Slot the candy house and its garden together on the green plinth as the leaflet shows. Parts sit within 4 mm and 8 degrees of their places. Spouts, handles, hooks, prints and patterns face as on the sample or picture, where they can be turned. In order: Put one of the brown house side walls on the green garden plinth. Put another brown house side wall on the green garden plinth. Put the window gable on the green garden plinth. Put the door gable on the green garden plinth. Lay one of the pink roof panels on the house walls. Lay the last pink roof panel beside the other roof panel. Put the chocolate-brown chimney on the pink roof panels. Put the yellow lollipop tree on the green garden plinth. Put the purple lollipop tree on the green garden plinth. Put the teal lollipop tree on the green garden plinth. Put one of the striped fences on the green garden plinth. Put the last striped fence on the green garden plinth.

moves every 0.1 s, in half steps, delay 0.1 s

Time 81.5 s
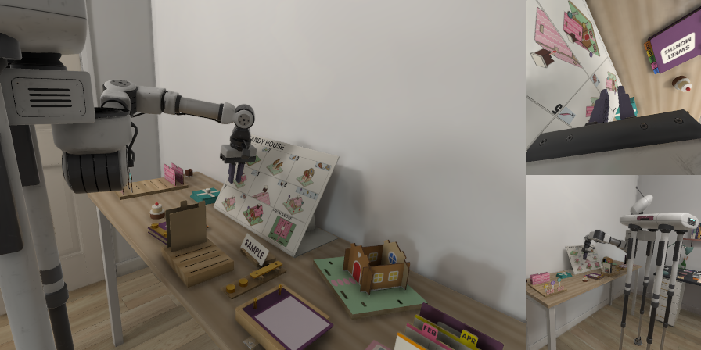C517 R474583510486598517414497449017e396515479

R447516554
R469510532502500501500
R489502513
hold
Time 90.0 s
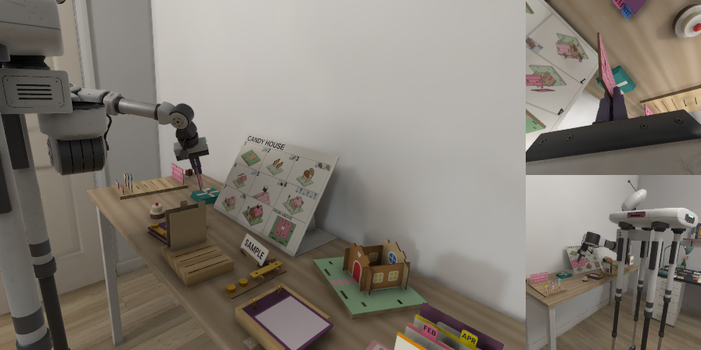C517 R448581520517591538404523488002e349519501

R581488417492530480500
R581486417491530482500
R581488417493530483500
R581488417494530481500
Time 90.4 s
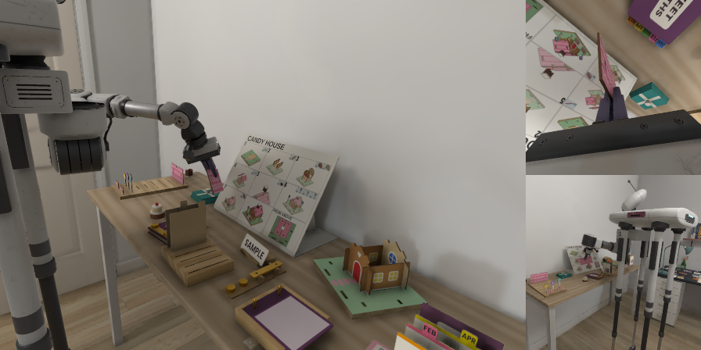C517 R466578502537589527407536508002e358524507

R581488417494530481500
R580488419494532481500
R582490418494532481500
R582490418492530480500e570524521
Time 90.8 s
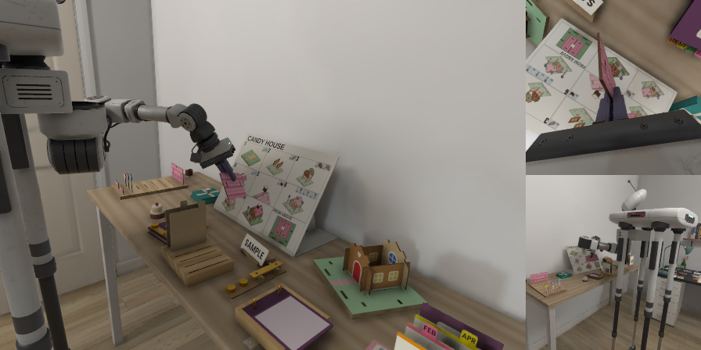C517 R484575484553584512417549526002e372530513

R581490417492530480500
R580490419494530481500
R582490420494530481500
R583492421494530481500
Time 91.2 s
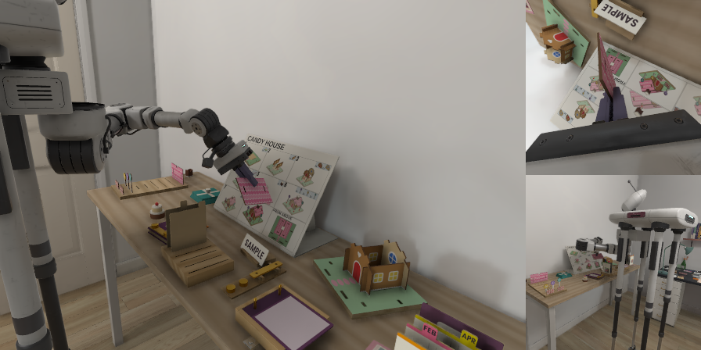C517 R502573467565576495432561541002e389535516

R582492420494530481500
R581494422494530481500
R581494422493528483500e584526492
R583496422493528483500
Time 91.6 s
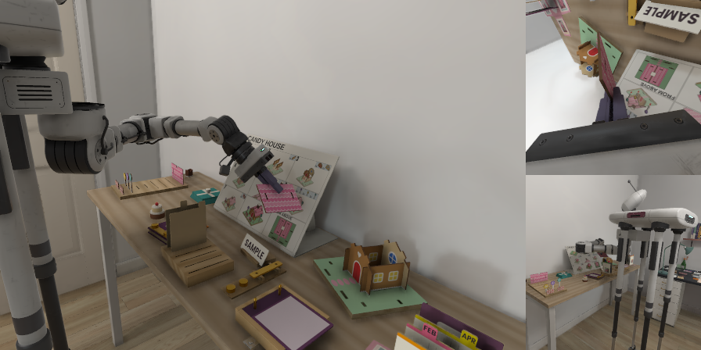C517 R520572449571566476451571551002e408542515

R583498425494526484500
R583500425494526484500
R583502427494526484500
R583506430494524484500e581522466
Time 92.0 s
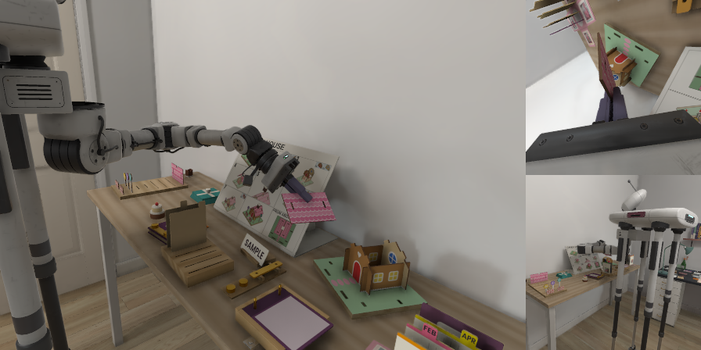C517 R538572433571556459471578556002e427549510

R586510433495518487500
R587514436496514489500
R589522441498508495500
R589528450
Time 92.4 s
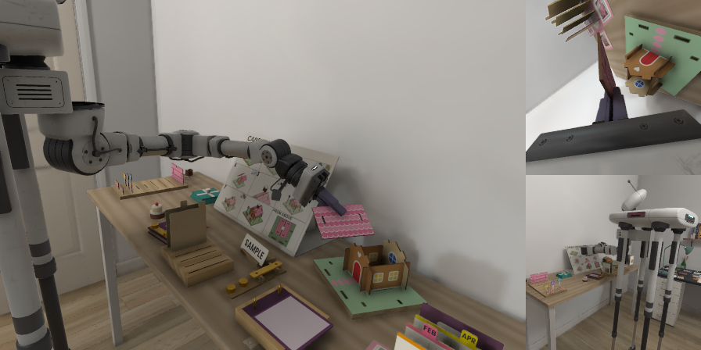C517 R557574418570549447486581556002e446553500

R587540463
R581550475
R566554492
R547554509
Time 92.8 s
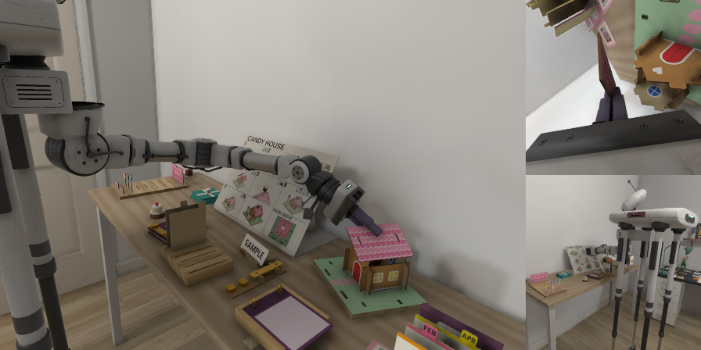C517 R575583410569549447486581556002e459557488

R524542519
R507530517
R500516513
R500508509
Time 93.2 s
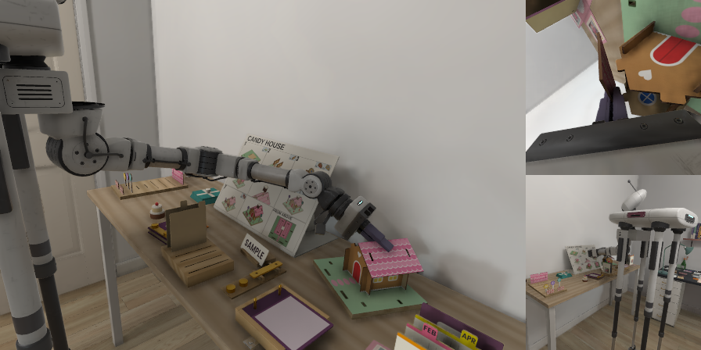C517 R579591413570549447486581556002e459561486

hold
hold
R500500500
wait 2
R498500504
R496502507501502498500
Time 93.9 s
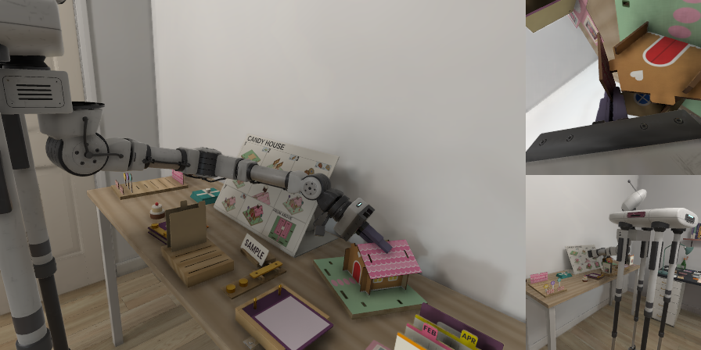C517 R579592414570549448486581556002e459562487

R498504508
R500504504
R502502501
R504504502
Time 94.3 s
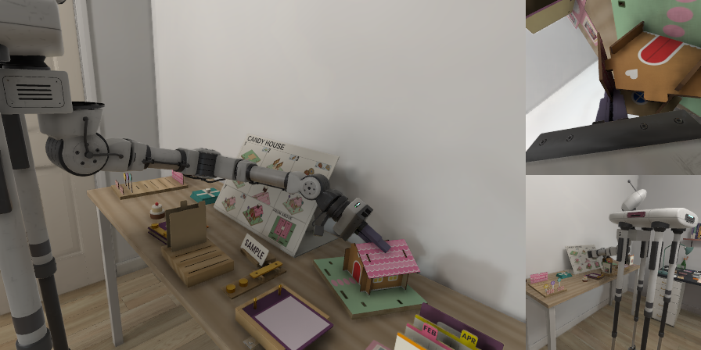C517 R579592415570548447487581557002e458563487

R505504503
hold
hold
hold
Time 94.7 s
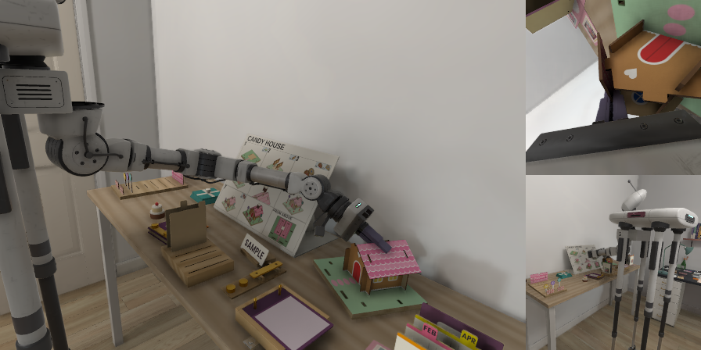C517 R580592415570548447487581557002e459563486

hold
R501502503501500503500
R498502504
R496502503
R496504503
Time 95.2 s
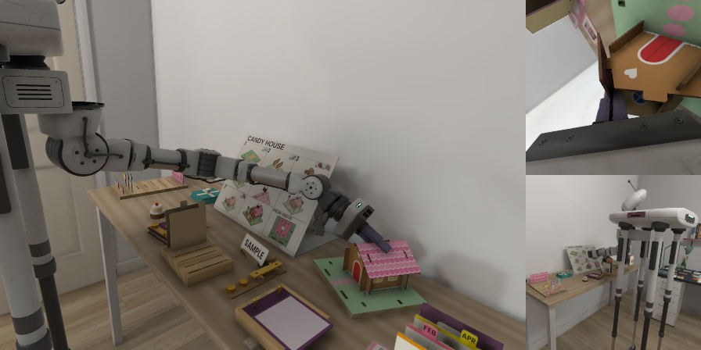C517 R579592415569549447487581557002e459563487

R498506504
R500510504
hold
hold
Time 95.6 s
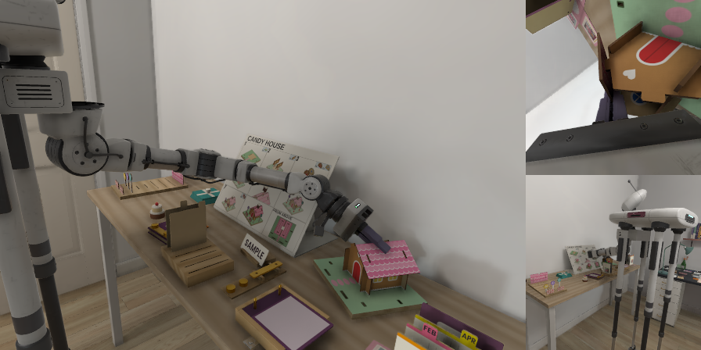C517 R579593415569548447487581557002e458563487

R499508502
hold
hold
R500504500
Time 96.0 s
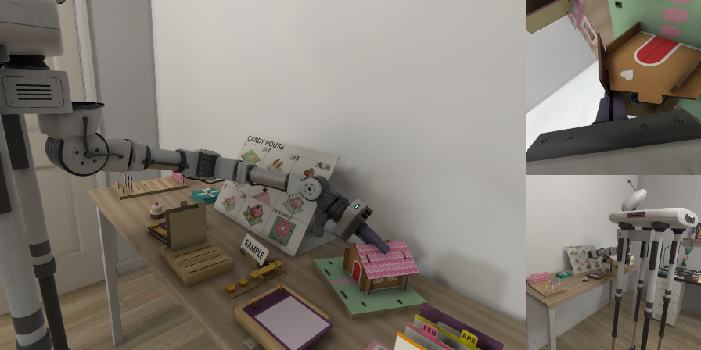C517 R579593416569548447487581557002e458563487

R500506500
R498510504
R496514507499500502500
R497514505
hold
R498512504
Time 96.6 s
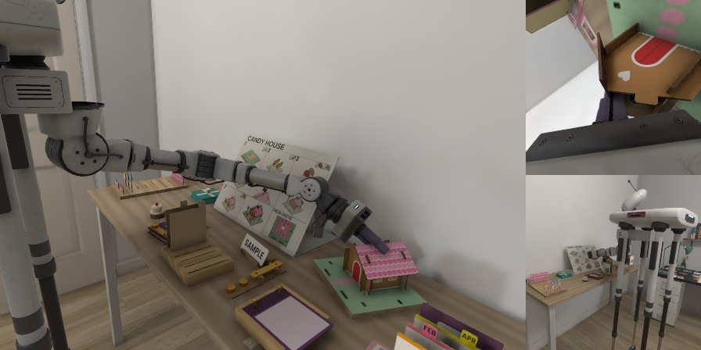C517 R579594416570548446487582556002e458564487

hold
hold
R499508502502500501514
R500504500500500500500
R500502500
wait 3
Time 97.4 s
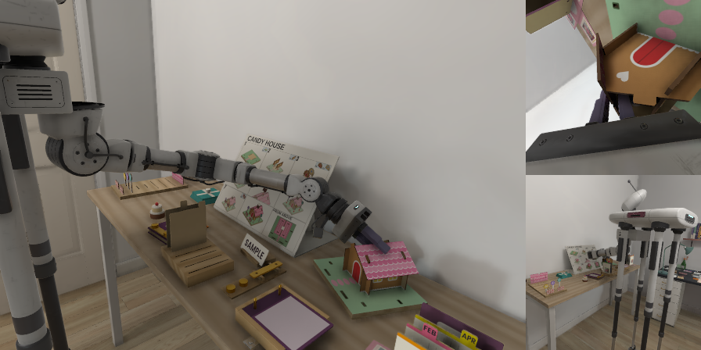C517 R579594416570548446487582556016e458564487

hold
hold
R481486515
R463470531
R455452542503490504500
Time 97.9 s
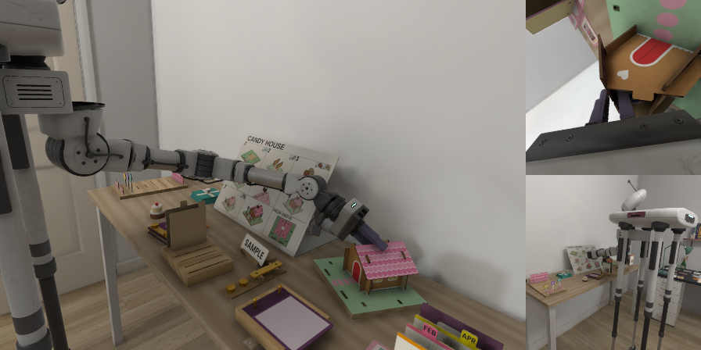C517 R575591420570548447487582556016e454563491

R453442546506482510500
R445442558509476513500
R438454572510470516500
R432466580510470516500e440444544
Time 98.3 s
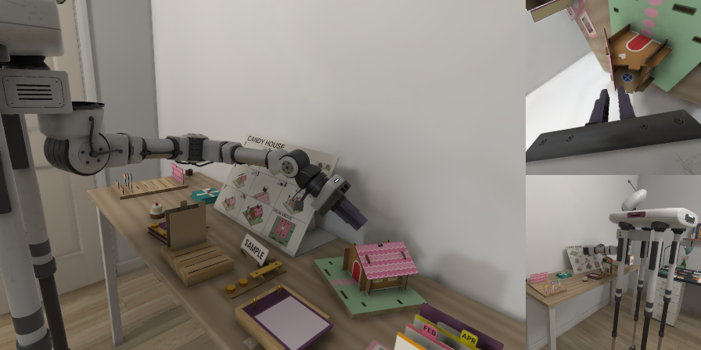C517 R563580432573557462470577557016e444550501

R428476583510472516500e435448542
R427482585508472515500e436456535
R426488586508472515500e431462533
R425490586508474515500e428462529
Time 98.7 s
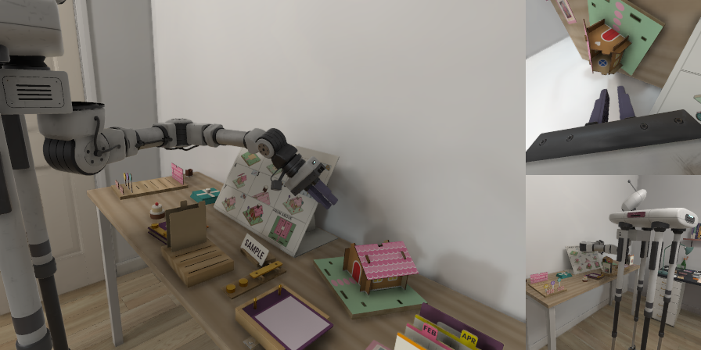C517 R547575450573566482450569553016e429540509

R425494586508474515500e430466524
R425498586508476515500e430470519
R425500586508476515500e430468515
R423500585508476515500e424468514
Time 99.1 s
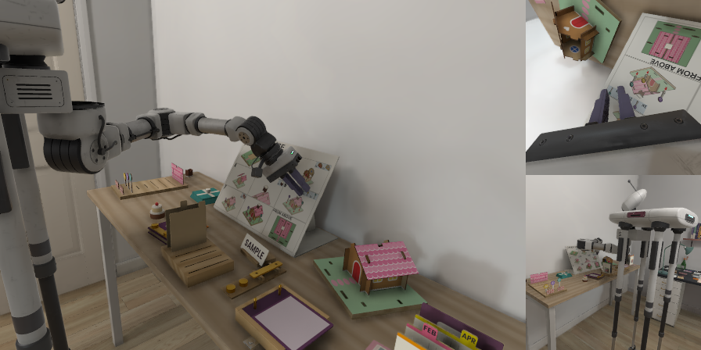C517 R530574468567574499434560545016e414533514

R423500585509476513500e427470509
R423504585507476512500e427472504
R423506585506476514500e430478501
R423504585506476514500e432476498
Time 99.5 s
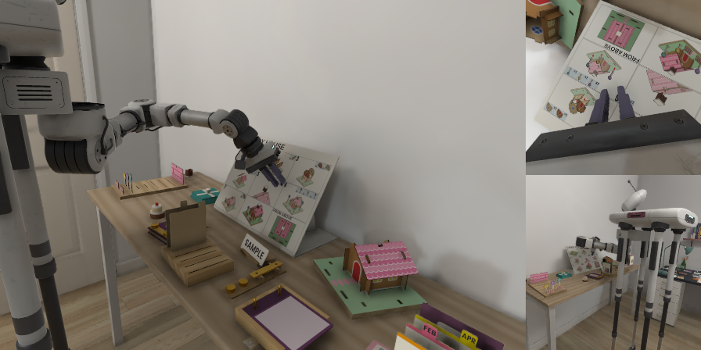C517 R513575486558580515421551535016e397528515

R421506584509476513500
R420508586509476513500
R423508585507476512500
R423508585507476512500
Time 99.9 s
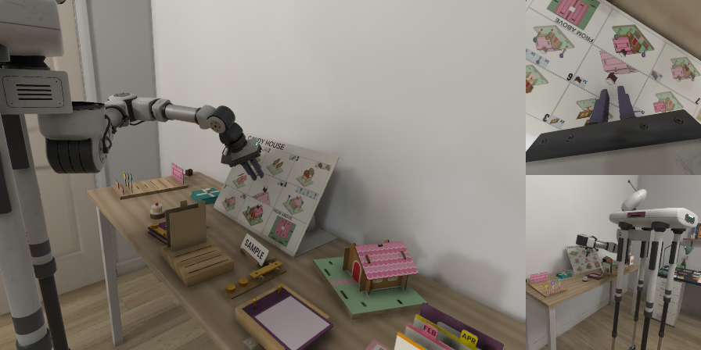C517 R496576504547584529412541523016e383524514

R422510582506476514500
R422510582506476514500
R421512584509476513500
R419512583509476513500
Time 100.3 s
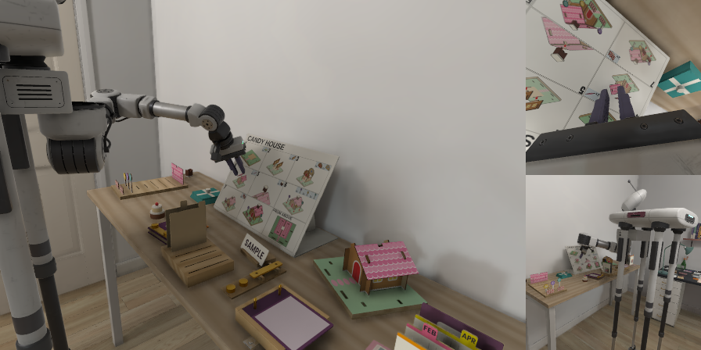C517 R478578522532586540405531508016e371521511

R420512581507476512500e464482482
R422514582507474512500
R420516581509474513500
R420516581509476513500
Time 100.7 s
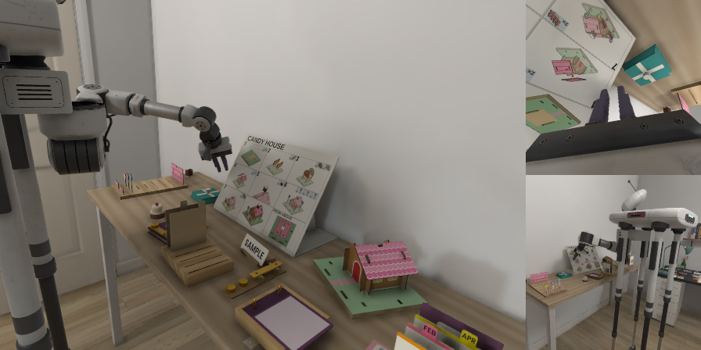C517 R460581539515586550403522491016e363518507

R421516579509476513500
R421518579508474515500
R421520579508474515500
R421522579506474514500
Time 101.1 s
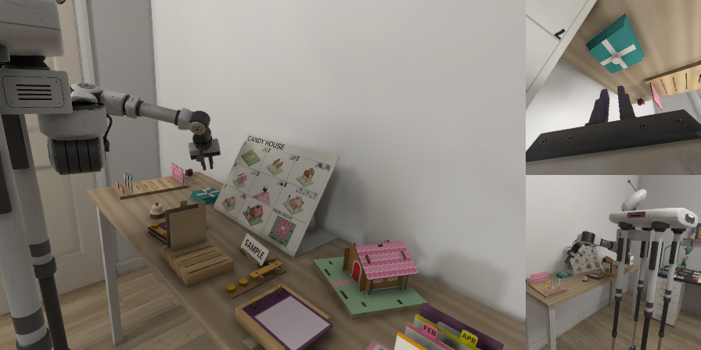C517 R443585557496583556404513474016e359518506

R420524577509472513500
R421528575508472515500
R424532574510472516500
R432534567510472516500
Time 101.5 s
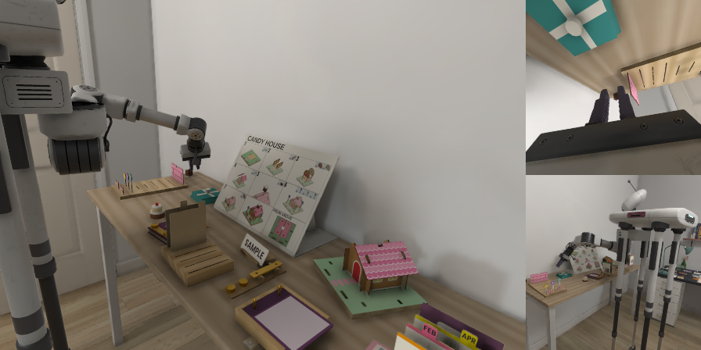C517 R425591573476578558411505455016e360521507

R442536554508472515500
R459536538507478512500
R474534525506484510500
R486526515505490504500
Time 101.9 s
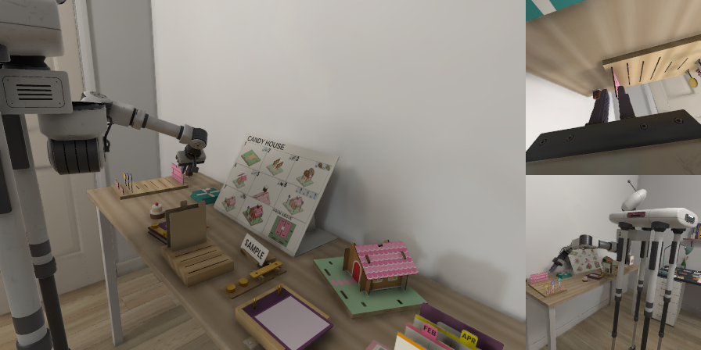C517 R415599582459572556419500441016e365526510

R491518513502496501500
R495510506
hold
hold
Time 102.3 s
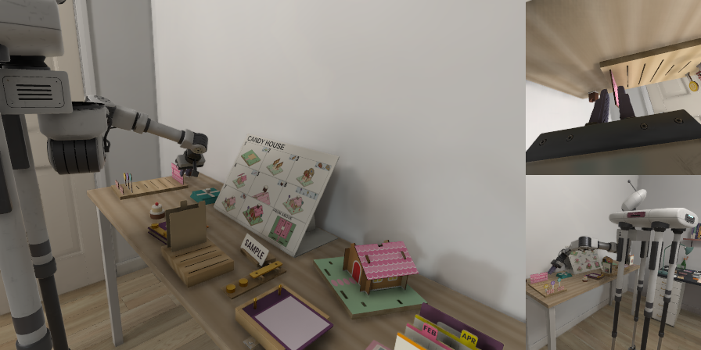C517 R414601584458571556420500440016e366528510

hold
R496510509
R490520515
R488524516
R488518514
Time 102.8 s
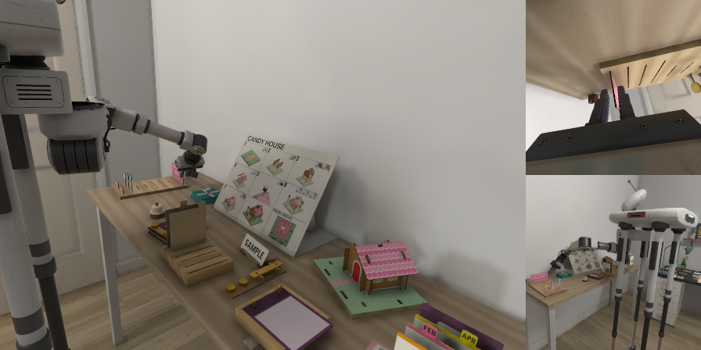C517 R413604586458572556420500440016e366530511

R491512509
hold
hold
hold
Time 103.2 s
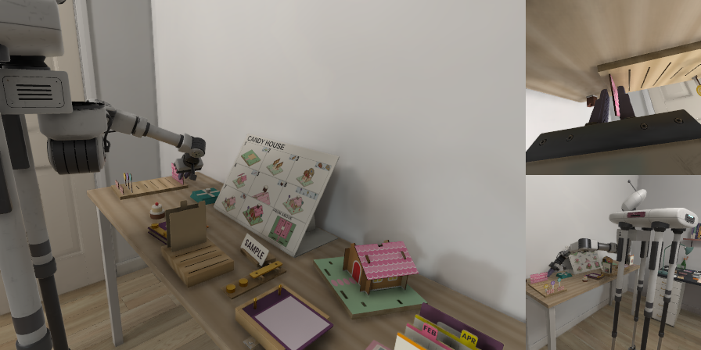C517 R411606587458571556420500440016e366531511

R500500500500500500483
hold
hold
hold
hold
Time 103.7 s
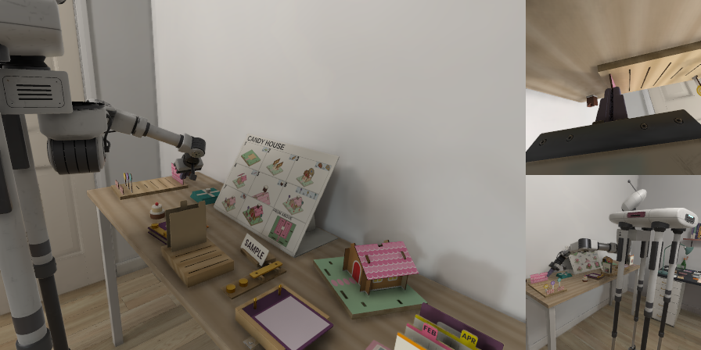C517 R411606587458571556420500440002e366531511

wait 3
R500476500e501482498
R501452498499502502500e498466495
R507432490501514507500e495448488
R515424478505524513500e488440483
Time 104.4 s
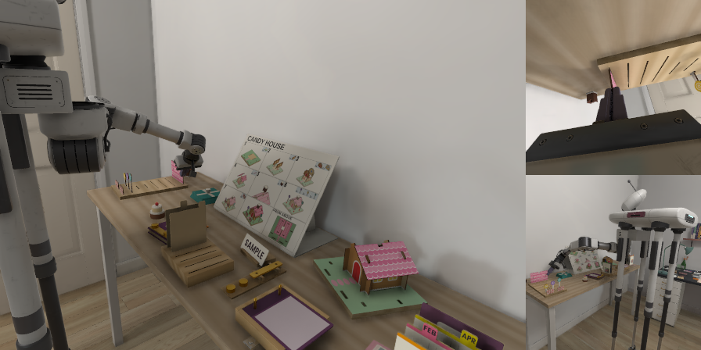C517 R411599587458571556419499441002e365524509

R527420464507530517500
R534426448506532519500e486456482
R542434436508532520500e486472484
R547438432508532520500e486484488
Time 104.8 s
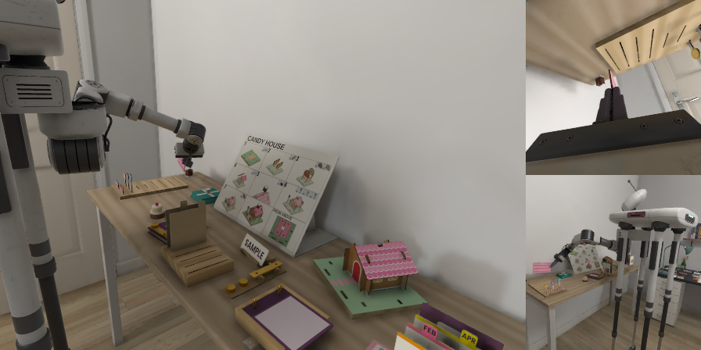C517 R418583578464563568409490461002e361514505

R549442426506532519500e493486492
R551446423506530519500e497494496
R554450422506530519500e506496501
R557454421506530519500e518482500
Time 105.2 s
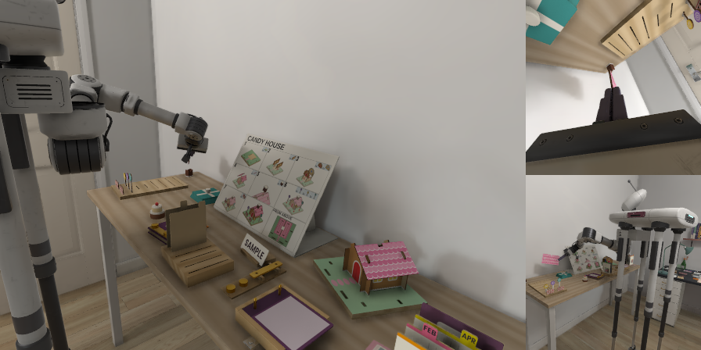C517 R429571561473555579404478482002e361512504

R560458418506530519500
R559460415506530519500e533482505
R559462415506530516500e532498511
R560466418506528516500e541490511
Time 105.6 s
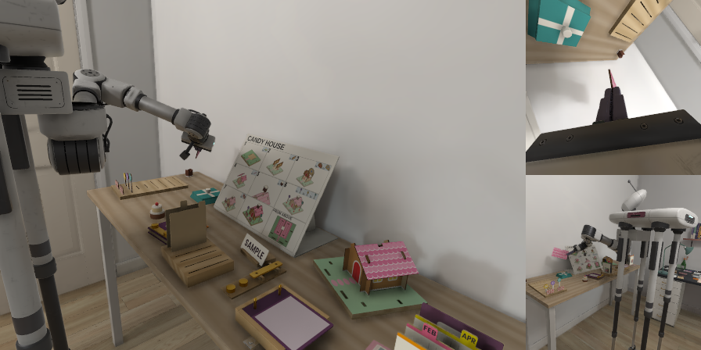C517 R442561543485548586407465503002e367508505

R563468417507528517500
R565470414507528517500
R563472413506528516500
R563476413506528516500
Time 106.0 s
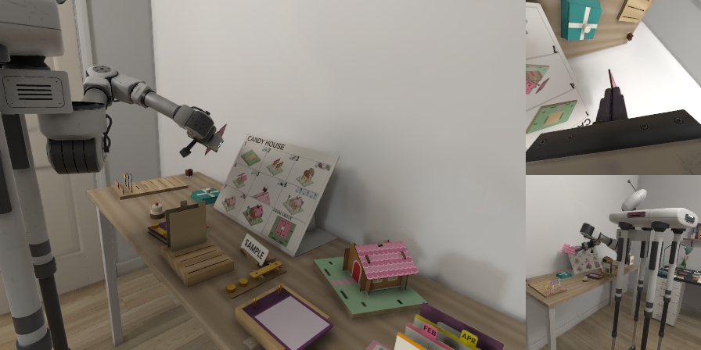C517 R456555525498543590414453520002e381502506

R565478414506528516500
R566480414506526516500
R567482413506526516500
R567484413504526515500
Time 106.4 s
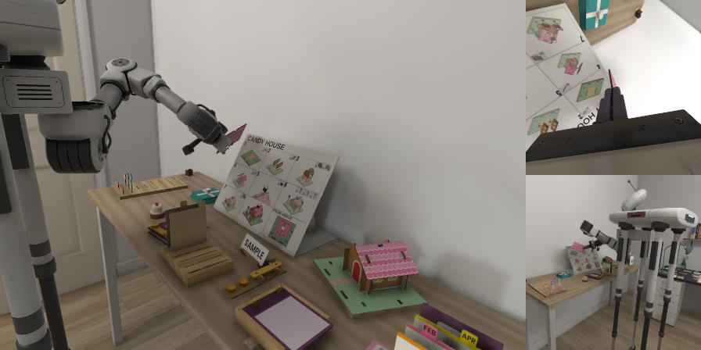C517 R470550506511540591426442534002e399497505

R567486413504526515500
R569488414506526514500
R570492412506526514500
R570494412505526513500
